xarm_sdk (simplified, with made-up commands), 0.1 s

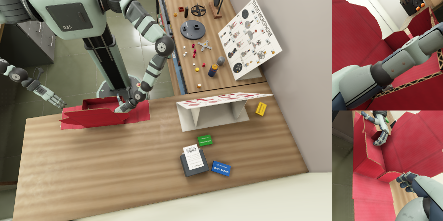R 327 -236 897, 6 8 -100, 71 70 9, 81, tips 13 -31 89, 18 110 89, 3 111 91, -11 111 88. L 443 73 813, -2 -40 -92, -51 79 -33, 45, tips 100 5 34, 18 -52 105, 3 -52 105, -11 -53 102. Base. Camera 830 279 1754, -36 8 -93, 19 98 2
right.set_servo_cartesian([326.9, -236.2, 896.7, 174.6, -0.9, 134.5])
right.set_gripper_position(850)
right.move_thumb(12.8, -31.4, 89.0)
right.move_index(17.8, 109.9, 89.2)
right.move_middle(3.2, 110.5, 91.2)
right.move_ring(-10.8, 111.4, 87.7)
left.set_servo_cartesian([442.7, 72.8, 813.2, -160.0, -12.4, -151.9])
left.set_gripper_position(476)
left.move_thumb(99.8, 5.5, 33.8)
left.move_index(17.9, -52.4, 105.3)
left.move_middle(3.1, -52.0, 105.2)
left.move_ring(-10.6, -53.0, 102.2)
base.move(0.0, 0.0, 0.0)

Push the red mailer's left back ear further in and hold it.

right.set_servo_cartesian([325.8, -275.8, 881.2, 171.0, -0.8, 141.5])
right.move_thumb(12.9, -31.8, 89.0)
right.move_index(17.8, 110.0, 89.2)
right.move_middle(3.3, 110.2, 91.3)
right.move_ring(-10.4, 111.7, 87.4)
left.set_servo_cartesian([442.4, 74.8, 806.8, -160.1, -13.0, -151.8])
left.set_gripper_position(464)
left.move_thumb(98.4, 7.9, 40.9)
left.move_index(17.2, -51.9, 105.1)
left.move_middle(2.9, -52.7, 105.4)
left.move_ring(-10.5, -52.9, 102.1)
base.move(0.1, 0.0, 0.0)
